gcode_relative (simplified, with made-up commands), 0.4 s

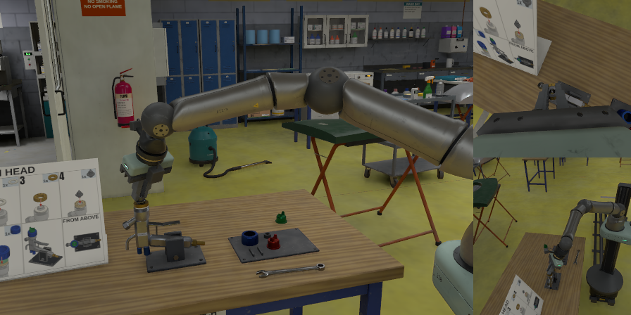R 781 -224 1040, 36 -35 -87, -69 -73 0, 12. Base. Camera 490 720 1383, 5 -96 -26, -100 -5 -2

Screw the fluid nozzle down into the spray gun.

G91 G1 X-0.1 Y-0.3 Z-1.1 A0.0 B-0.1 C-27.7 S10.2
